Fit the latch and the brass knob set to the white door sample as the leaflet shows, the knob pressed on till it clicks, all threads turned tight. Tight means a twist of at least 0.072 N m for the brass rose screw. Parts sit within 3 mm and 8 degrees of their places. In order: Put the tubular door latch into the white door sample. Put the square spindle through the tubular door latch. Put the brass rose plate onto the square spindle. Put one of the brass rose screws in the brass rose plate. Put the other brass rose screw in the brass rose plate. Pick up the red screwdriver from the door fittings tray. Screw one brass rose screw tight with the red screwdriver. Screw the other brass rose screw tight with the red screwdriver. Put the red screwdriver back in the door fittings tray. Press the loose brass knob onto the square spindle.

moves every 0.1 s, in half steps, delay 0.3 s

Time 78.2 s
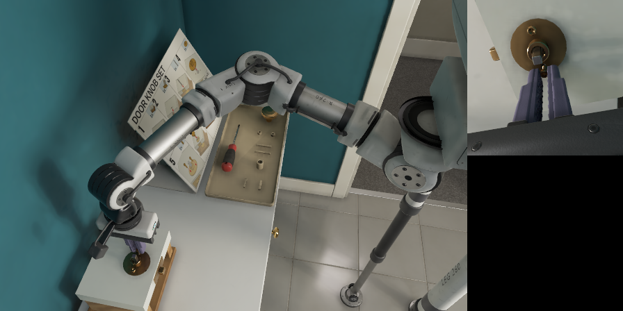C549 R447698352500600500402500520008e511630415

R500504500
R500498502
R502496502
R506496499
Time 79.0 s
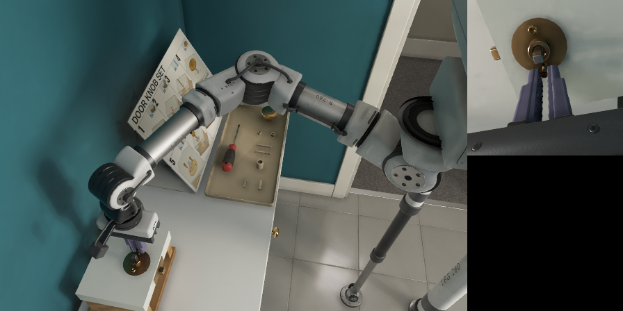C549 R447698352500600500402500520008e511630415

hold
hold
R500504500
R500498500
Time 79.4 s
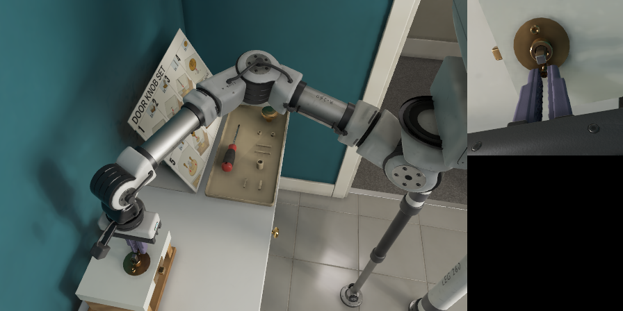C549 R447698352500600500402500520008e511630415

R497496496
R497496494
R497502494
R498508498
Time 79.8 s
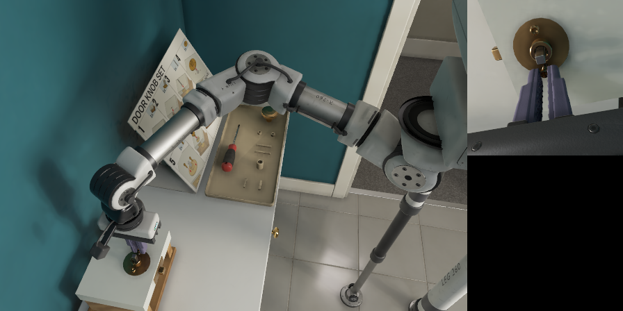C549 R447698352500600500402500520008e511630415

R500510500
R500512500
hold
hold
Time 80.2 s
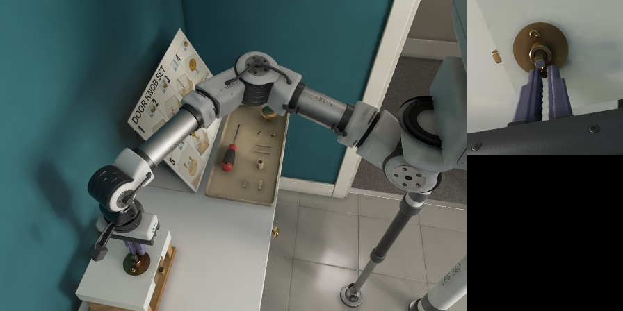C549 R447698351500600500402500520008e510630414

R500504502
R500498502
R502496508
R502498512
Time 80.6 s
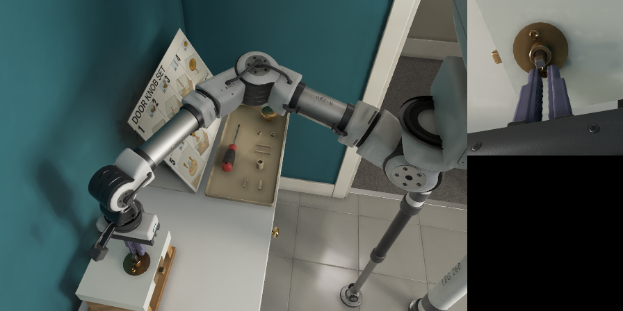C549 R447698351500600500402500520008e510631414

R502502510
R501506504
R500510500
R500512500
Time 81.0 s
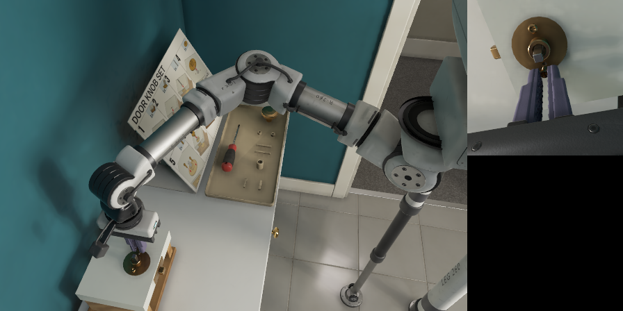C549 R447698352500600500402500520008e511630415

hold
hold
R500504500
R500498500
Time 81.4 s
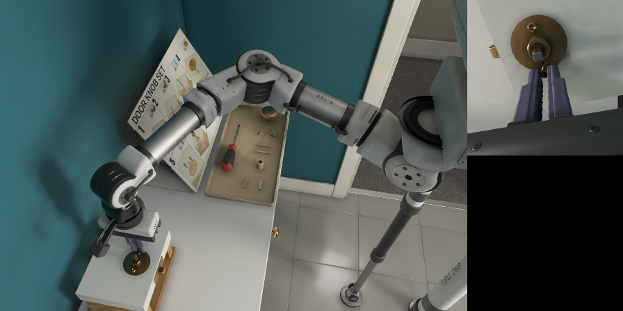C549 R447698352500600500402500520008e511630416

R500496500
hold
hold
hold
R499500496
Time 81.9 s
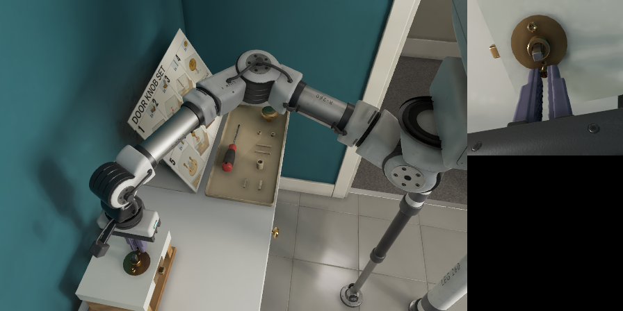C549 R447698352500600500402500520008e511630416

R498500492
R499502494
R500506498
R500506500
R500504500
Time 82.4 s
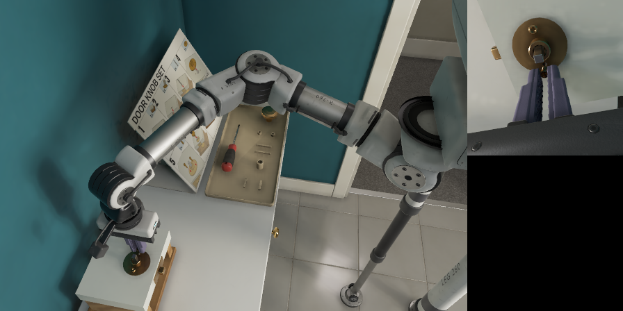C549 R447698352500600500402500520008e511630415

hold
R502504500
R502508500
R502510500
R502512500
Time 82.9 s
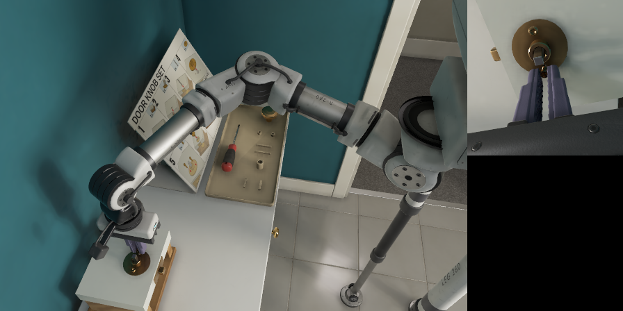C549 R447699352500600500402500520008e511630415

hold
hold
hold
R500504500
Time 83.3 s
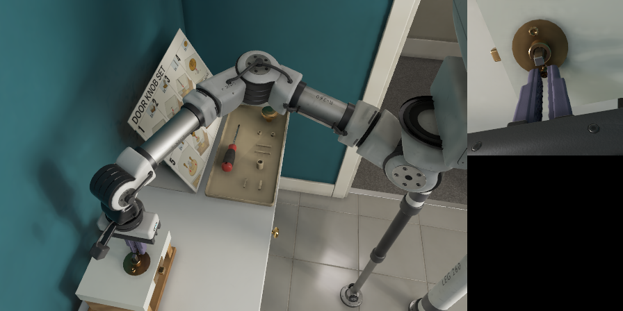C549 R447699351499600500402499520008e511630415

R500498500
R500496500
R498498498
hold
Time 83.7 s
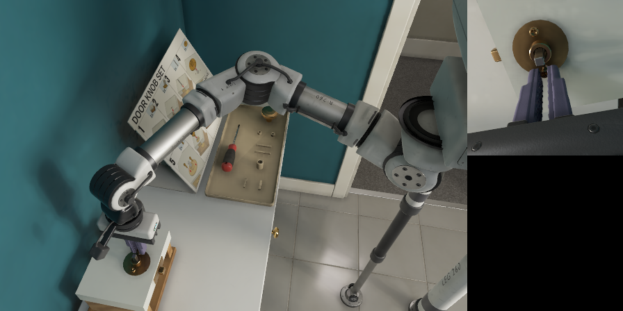C549 R447699351500600500402500520008e511630415

R498504498
R500506500
R500506500
hold
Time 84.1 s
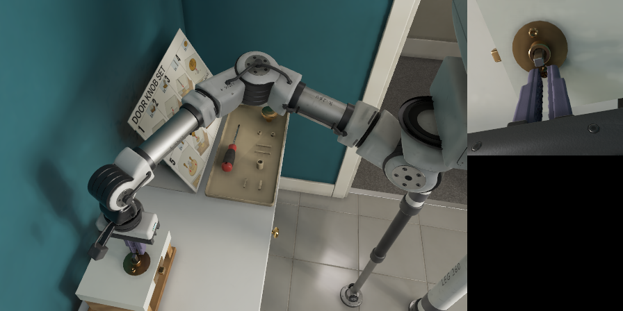C549 R447698351500600500402500520008e510630415

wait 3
R502500500
hold
R502502500
R502502500
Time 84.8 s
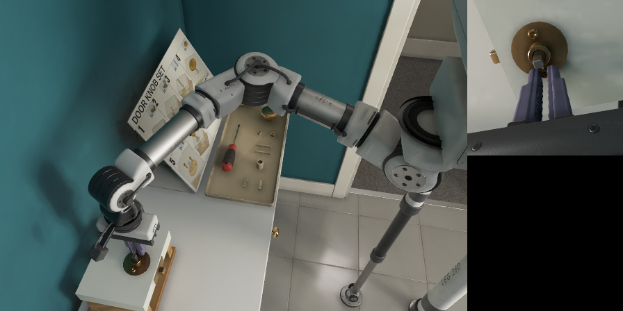C549 R447699351500600500402500520008e510631415

hold
R502502500
R500504500
hold
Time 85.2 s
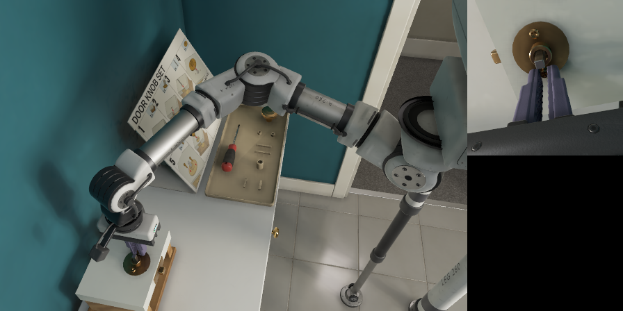C549 R447699351500600500402500520008e510631415

hold
hold
R500504500
R500508502
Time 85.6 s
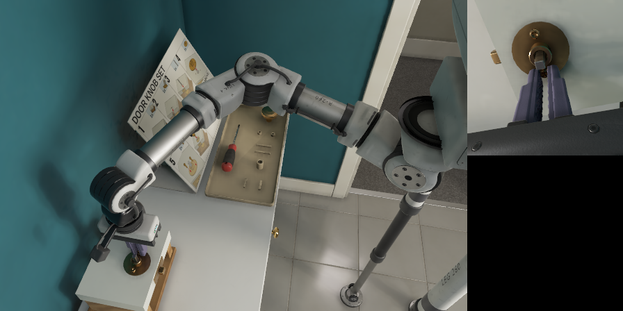C549 R447700351500600500402500520008e510631415

R500510502
R500508500
hold
R500502500
hold
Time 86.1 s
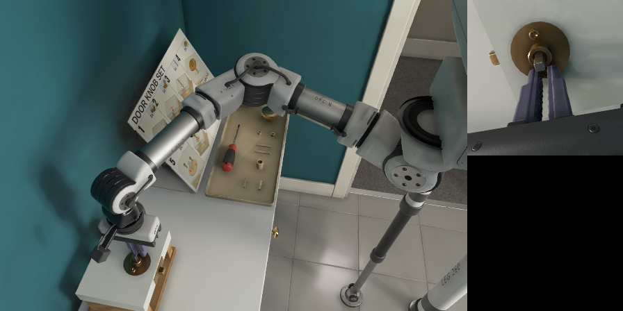C549 R447701351500600500402500520009e510632415

hold
R500502500500500500514
hold
hold
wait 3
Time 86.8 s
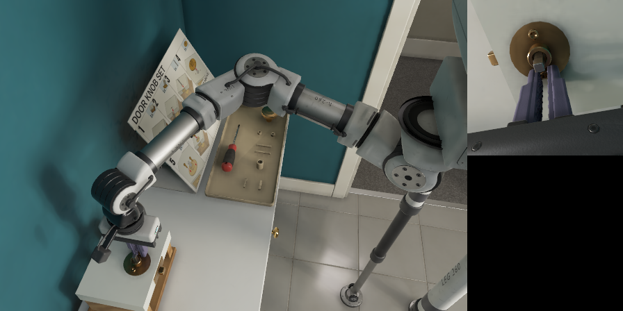C549 R447702351500600500402500520010e510632415

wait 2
R500474500500500500522
R502448500
R505436507498510500500
R512448518496520501500
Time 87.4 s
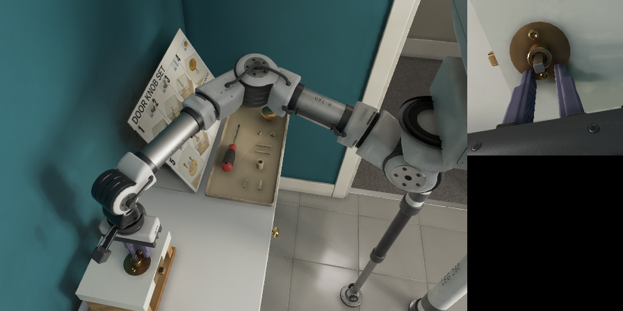C549 R447701351500600500402500520022e510631415

R514470528496530501500
R517492533494536501500
R519506535494540501500
R519510535494540503500
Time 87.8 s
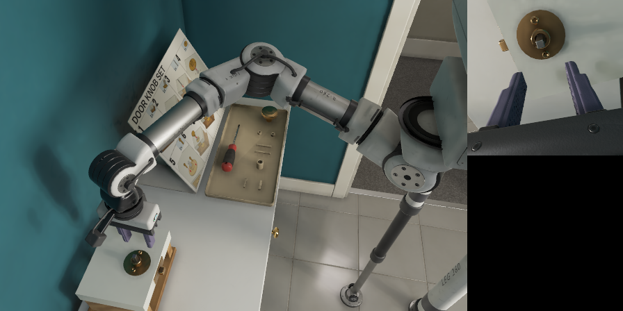C549 R449690354499600498405500532044e514626419

R519512535494540503500
R519512535494538503500
R519512535494538503500
R519512535496540503500
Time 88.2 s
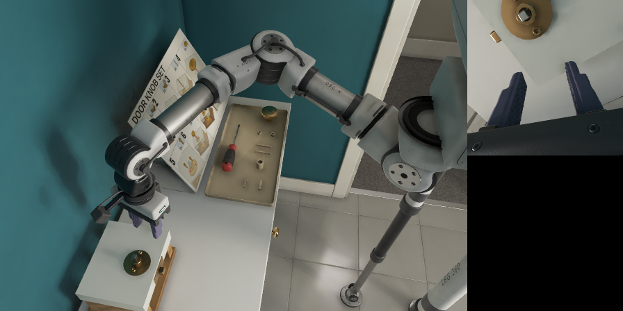C549 R452691360497600495416500554044e518625425

R519512537496540503500
R517510537497540505500
R517510537497538505500
R519512535497538505500
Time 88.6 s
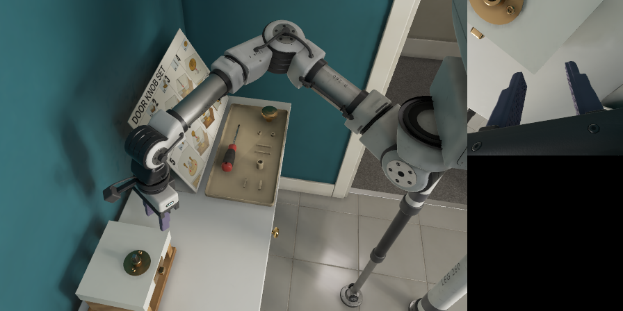C549 R456694368493600493434500575044e525624433

R519512535497540505500
R519512537497540505500
R517510537497538505500e534498526
R517512537499538506500e530518531
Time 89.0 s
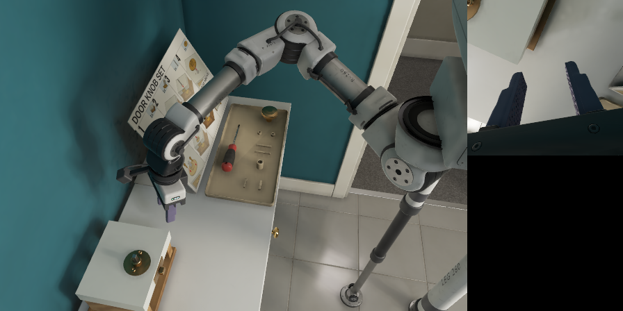C549 R460696375487599494457500590044e532622439

R517512537499540506500e530518529
R520512539499540506500
R519510537499540506500
R519510537501538504500
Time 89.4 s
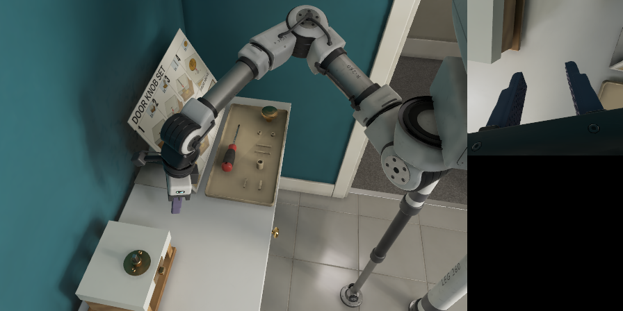C549 R464698383482598497484500599044e539622444

R517512537501538504500
R518512539501540506500
R520510539501540506500e524518520
R520510541503540506500e523530524
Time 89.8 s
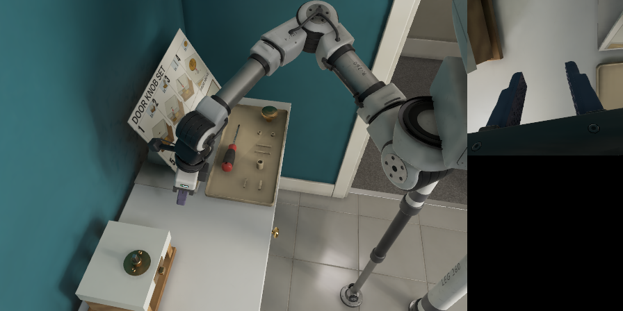C549 R468701392477597504516500599044e546621449

R520512539503538506500
R520512539503538506500
R522512539503540504500
R520510539503540504500
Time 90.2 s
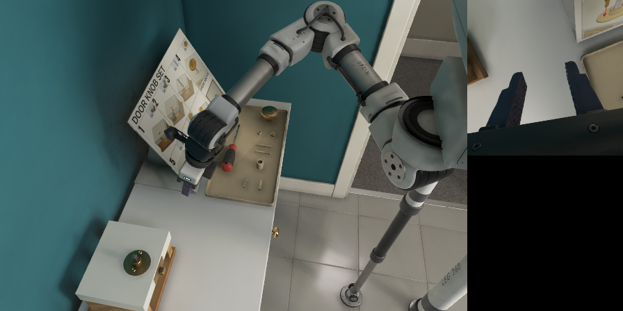C549 R472703399475596511540500592044e550623452

R520512539503540504500
R522512541505538505500
R524512540505538503500
R522510539505540503500
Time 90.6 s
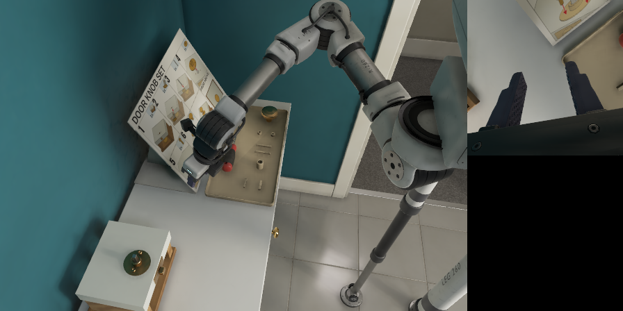C549 R476705406476595519564500577044e553623453

R522510539505540503500
R522510539505540503500
R524512540507540503500
R524512538506540501500
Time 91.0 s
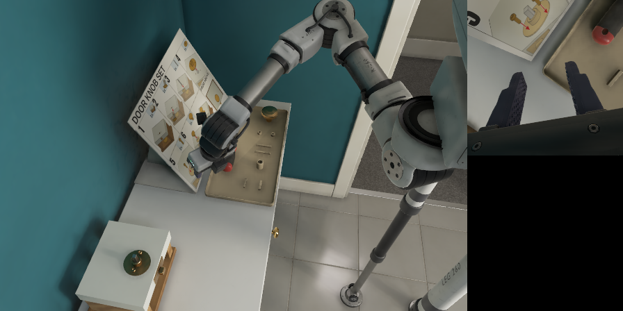C549 R480707415480594528583500556044e556622454

R524512538506538501500
R524510538504538501500
R524512538504540501500
R524510538506540501500
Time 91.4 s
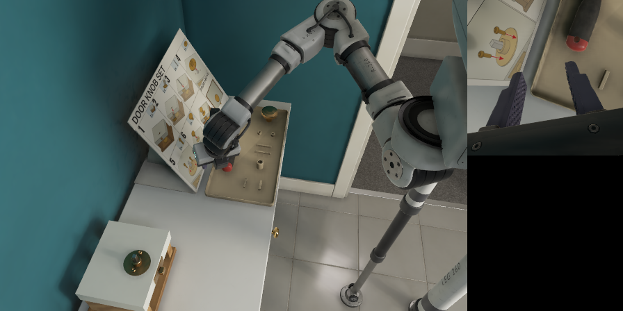C549 R485710422488592537595500531044e557623455

R523510536506538501500
R523510534506536499500
R520508529504530499500
R514506522504524499500
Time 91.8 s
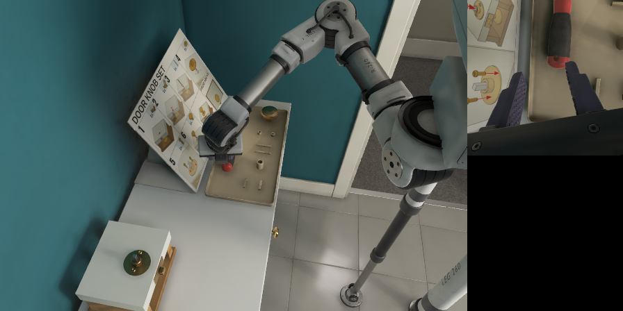C549 R490712430498591542600500504044e558623455

R509504513
hold
R500500500500500500500
hold
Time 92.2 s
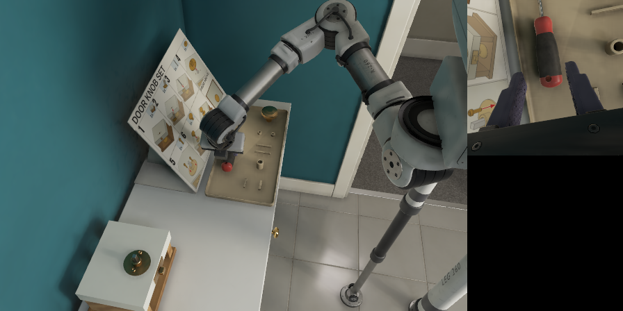C549 R494713436507589545599500483044e558625456

R500502500
R499520496500502500500
R498538492500504500500
R497550493
R497552496500502500500
R501546504500502500500
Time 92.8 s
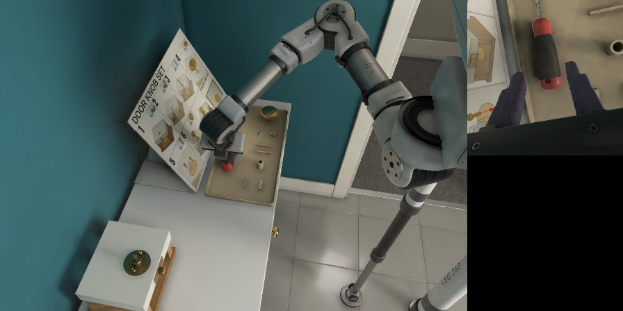C549 R494716435508589545598500482044e557627456

R502538510
R503530514
R502526512
R502516508
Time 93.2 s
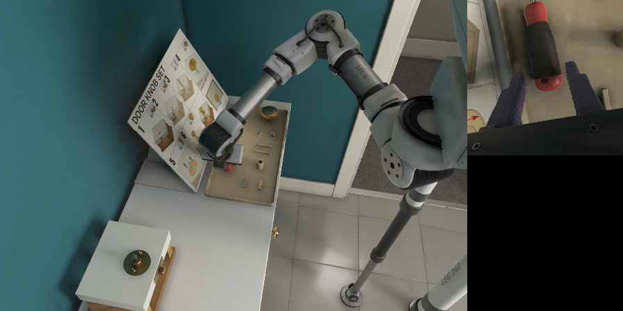C549 R494726435509589544598500480044e554633456

hold
hold
R500500500
R500500500500500500460
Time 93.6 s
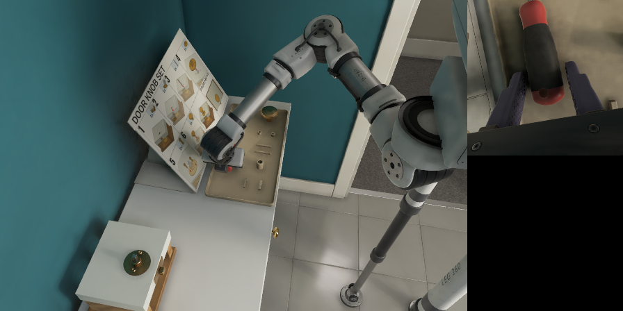C549 R494730437509589544598500480044e554635457

R500500500500500500460
R500500500500500500460
R500500500500500500464
hold
hold
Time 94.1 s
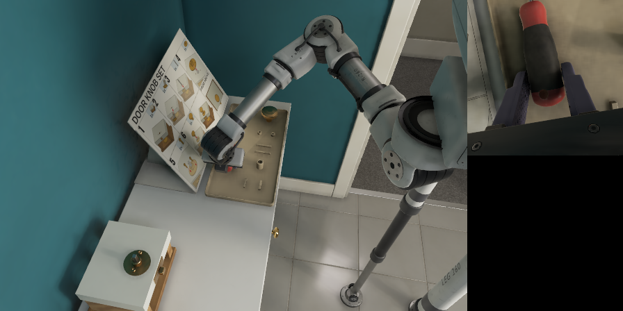C549 R494730437509589544598500480033e554635457

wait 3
R499478494492500502500
R498456488482500503500
R497438486473500505500
R499436486467500507500
R498436488463500507500
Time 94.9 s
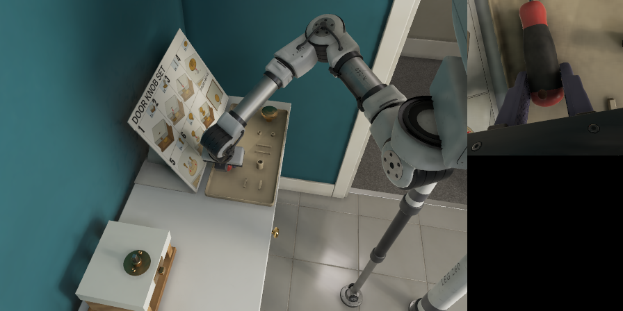C549 R494728437508591541598500480033e555634457

R498438490461500508500
R499442494461500508500
R499446496463500507500
R500448498463500507500
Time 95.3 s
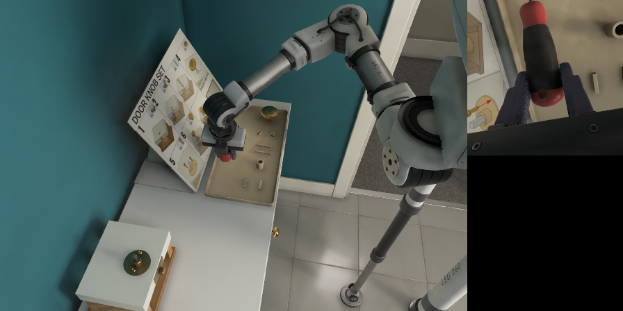C549 R494715434504598518598500480033e567630460

R498448502463500507500
R501452506463500507500
R502456510463500507500
R502460512463500507500
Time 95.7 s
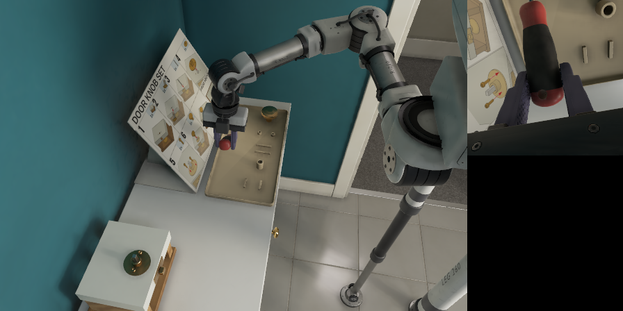C549 R493704433498600491598500480033e579633463

R503462514463500507500
R503466516463500507500
R504470520463500507500
R504474522463500507500
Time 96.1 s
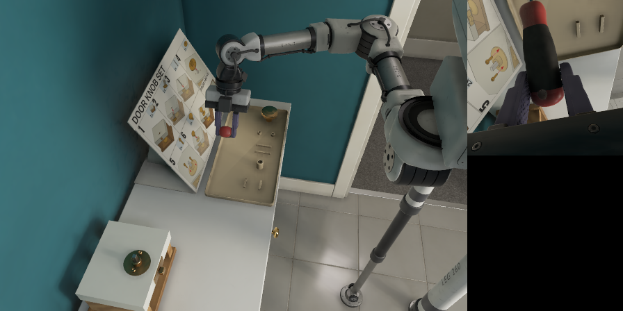C549 R494695435493593465598500480033e587639464

R505478524463500507500
R505482524463500507500
R505486526463500507500
R505492526463500507500
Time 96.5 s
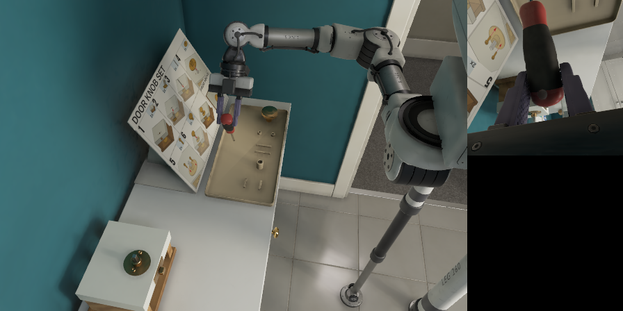C549 R494688439488580441598500480033e591648465

R505496527463500507500
R505502527463500507500
R505504526465500507500
R504508522473500505500
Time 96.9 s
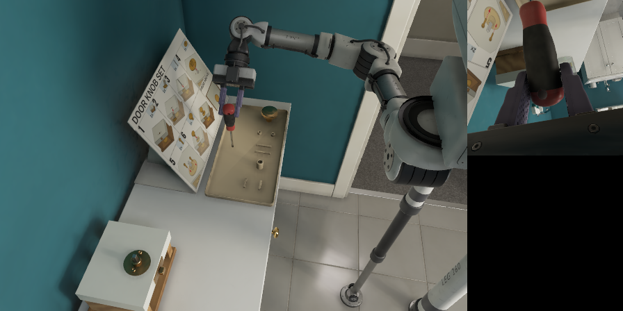C549 R495686444484561422598500480033e591657465

R503512516480500504500
R502516508488500502500
R500516502
R500510500
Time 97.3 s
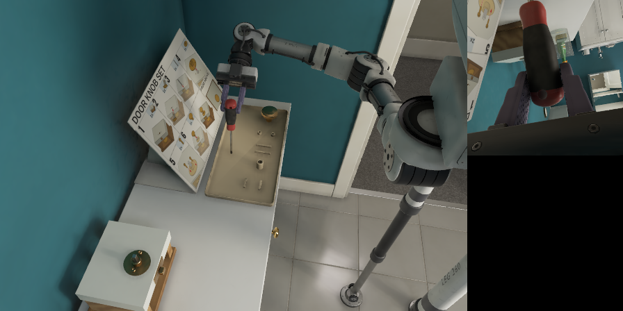C549 R496687449482542411598500480033e589666463

R500508500502500500500
hold
hold
R500508498502500500509
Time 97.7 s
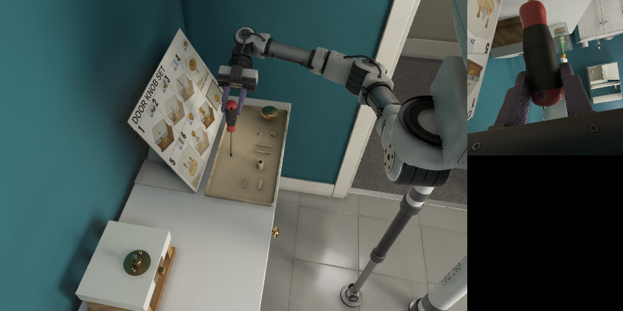C549 R497689450482537409598500480033e588669463

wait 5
R498508500504500497500
R498510500507500497500
R500510500516500497500
R500510500524500495509
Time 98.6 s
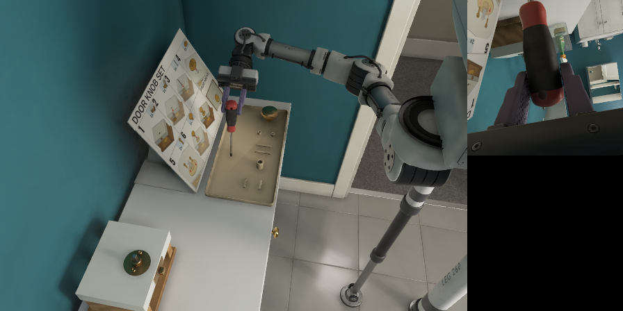C549 R497689450482537409598500480033e588669463

R500512500529500494500
R498512498531500494500
R498510498533500493500
R498508498533500493500
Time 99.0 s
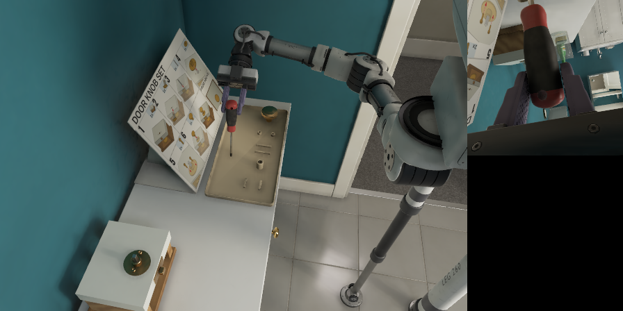C549 R497689450483547414598500481034e589664464

R500508500533502493500
R500508500534500495500
R500508500534500495500
R498508498531500494500
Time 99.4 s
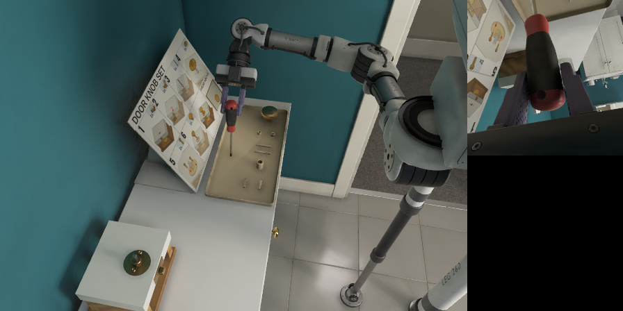C549 R497691450486564424598500481034e590658464

R500510498531500494500e500470502
R497510496531500494500
R497510496533500493500
R497512494533500493500
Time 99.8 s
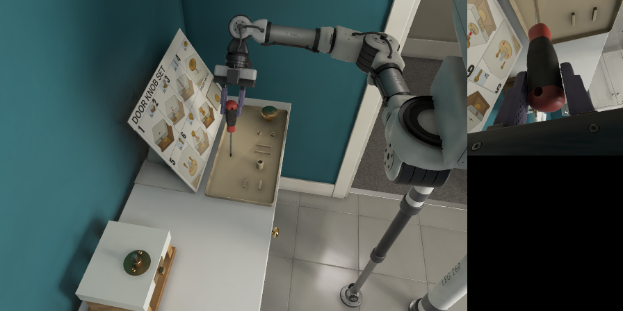C549 R497691450488580441598500481034e592650465

R498512492531500494500
R498514492532500496500
R497514493532500496500
R496516491531500494500
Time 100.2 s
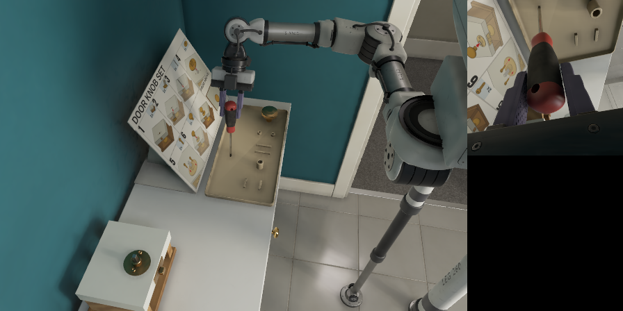C549 R496692449493592462598499481034e590641465

R496516489531500494500
R498518488531500494500
R498516490526500495500
R498514492518500497500
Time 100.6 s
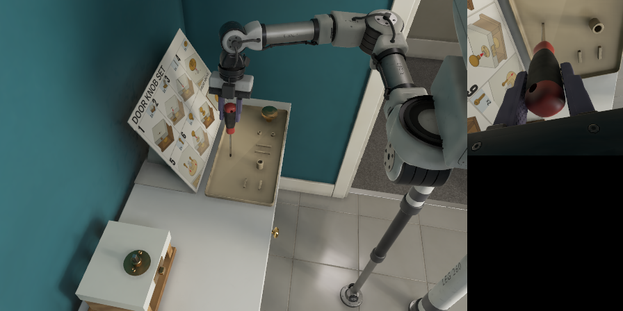C549 R496694448496598480598500480034e588634464

R499512496510500500500
hold
hold
hold
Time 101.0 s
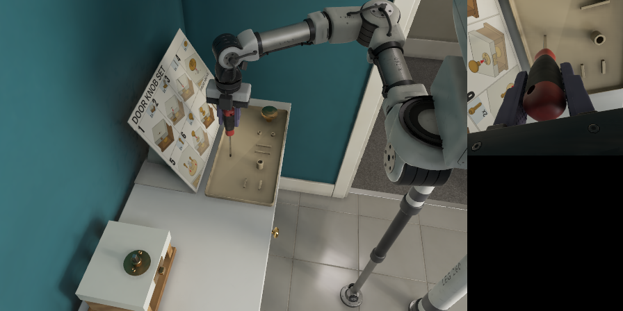C549 R496695446500600498598500480034e584628462

R498504500500500500490
hold
hold
hold
hold
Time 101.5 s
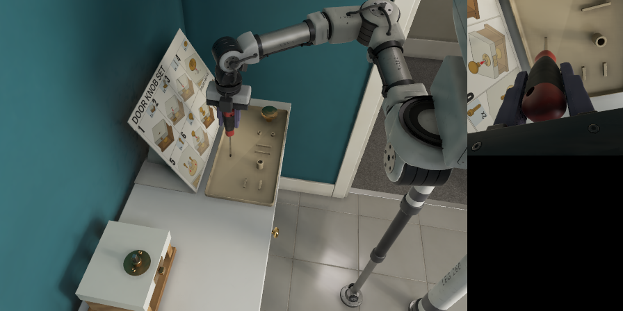C549 R496696445500600500598500480034e584627462

hold
R497480494500496500500
R491456485500490500500
R481442465500478500500
R472444448500468500500
R466448439500460500500
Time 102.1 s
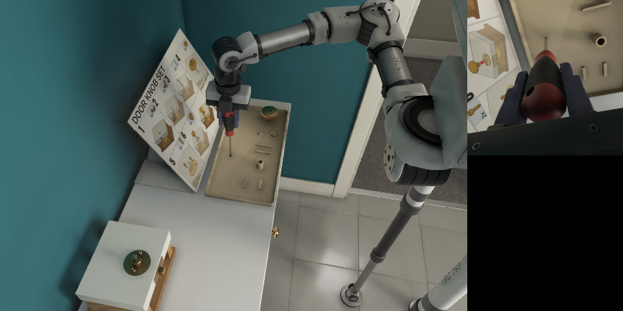C549 R495695445500600500598500481033e584627462

R463448438500460500500
R463450436500460500500
R463452436500460500500
R462458432500460500500
